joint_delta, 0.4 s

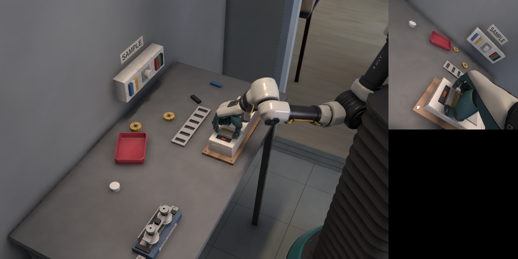R joints 16 -2 94 -27 -82 42, 501 -292 75, 0 -1 -100, 71 -70 1, 28, tips 15 18 124, 15 77 126, 7 44 63, -10 43 56, -22 42 51. Torso joints 440. Base. Camera 919 647 1042, -23 -70 -68, -95 31 0

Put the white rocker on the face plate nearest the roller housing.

R504500505502490496508t500493500i500507500m500500501r500500501l500500500 B500500500
